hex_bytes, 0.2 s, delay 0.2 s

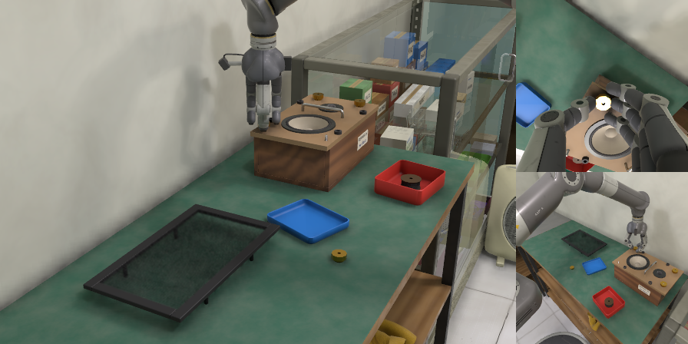R 9 535 1498, 0 100 3, 2 -3 100, 24, tips 0 -22 176, 30 15 176, 0 25 179, -30 16 176. Base. Camera 683, 0 41 91, 100 1 0

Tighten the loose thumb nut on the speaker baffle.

80C7FD8008027D6D27F07800800800800800800800800800800800800800800800
